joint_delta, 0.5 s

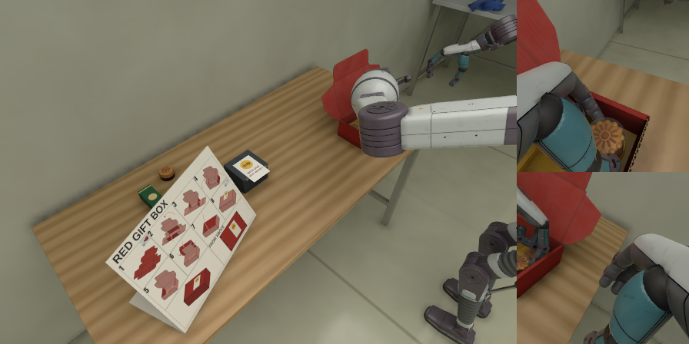R joints 118 79 -120 133 37 -42 74, 564 -273 953, 6 19 -98, 99 12 8, 70, tips 21 13 153, 30 103 155, 6 104 155. L joints 92 33 -95 94 91 -44 15, 637 -59 843, -42 -16 -89, -64 75 17, 33, tips 22 -21 154, 22 -93 154, 9 -56 79. Torso joints 497. Base. Camera 188 1099 1697, 52 -46 -72, -69 -72 -4

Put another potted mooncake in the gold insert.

R500500500500500500500501t500500500i500500500m500500500 L469530516526476570475485t501483498i502516498m500500500
